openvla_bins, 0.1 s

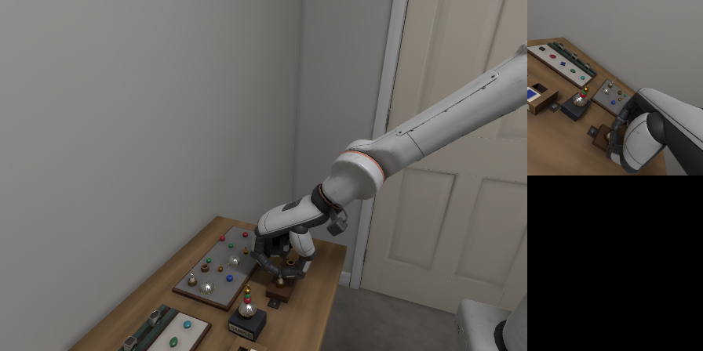R 36 214 653, -1 92 38, -92 -16 36, 0, tips 24 54 155, 26 75 157, 9 64 91, -15 60 82, -31 59 74. Camera 497, 1 -92 -39

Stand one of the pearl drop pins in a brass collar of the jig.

128 129 129 128 128 128 0 128 128 128 128 128 128 128 128 128 128 128 128 128 128 128
